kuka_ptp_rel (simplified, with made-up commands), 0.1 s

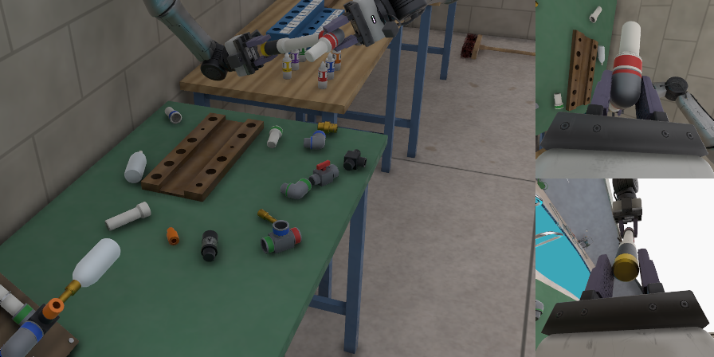R joints 2 57 -94 93 -127 -94 62, 170 -283 1115, 78 48 40, -31 -25 92, 36. L joints 36 1 -64 82 82 -47 21, 401 -229 1211, -17 -91 -38, -29 -32 90, 34. Torso joints 702. Base. Camera 1594 -946 1730, -77 35 -53, 43 90 -3

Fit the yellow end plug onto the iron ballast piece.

R: GRIP(52.1)
L: GRIP(0.0)
